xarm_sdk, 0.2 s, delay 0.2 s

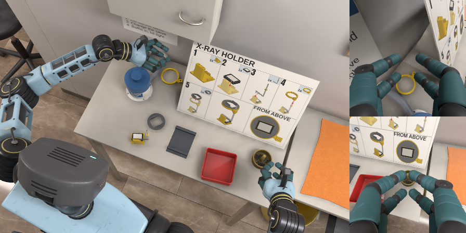R 411 -399 195, 72 26 -64, 34 -94 0, 3, tips 18 -10 131, 19 9 131, -19 9 131, -19 -9 131. L 625 93 167, 54 -69 -49, -79 -61 -2, 23, tips 19 20 131, 19 -19 131, -19 -19 131, -19 19 131. Base. Camera 38 -255 1252, 34 18 -92, 46 -89 0
right.set_servo_cartesian([411.2, -399.0, 194.8, -179.8, -50.2, 19.8])
right.set_gripper_position(20)
right.move_thumb(18.4, -9.8, 131.0)
right.move_index(18.6, 9.1, 130.7)
right.move_middle(-18.6, 9.2, 130.9)
right.move_ring(-18.6, -9.1, 131.4)
left.set_servo_cartesian([625.0, 93.3, 166.8, -178.0, -60.6, -54.3])
left.set_gripper_position(177)
left.move_thumb(18.6, 20.1, 131.3)
left.move_index(18.6, -19.3, 130.7)
left.move_middle(-18.6, -19.3, 130.7)
left.move_ring(-18.6, 19.2, 130.7)
base.move(0.0, 0.0, 0.0)

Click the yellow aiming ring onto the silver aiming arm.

right.set_servo_cartesian([411.1, -399.5, 194.6, -179.7, -50.3, 19.8])
right.move_thumb(18.4, -10.4, 130.9)
right.move_index(18.6, 8.8, 130.6)
right.move_middle(-18.6, 10.0, 131.6)
left.set_servo_cartesian([644.8, 40.5, 93.4, -178.0, -44.5, -66.5])
left.set_gripper_position(179)
left.move_thumb(18.6, 20.4, 131.3)
left.move_index(18.6, -20.1, 131.6)
left.move_middle(-18.6, -20.1, 131.6)
left.move_ring(-18.6, 20.1, 131.6)
base.move(-0.1, 0.1, 0.0)
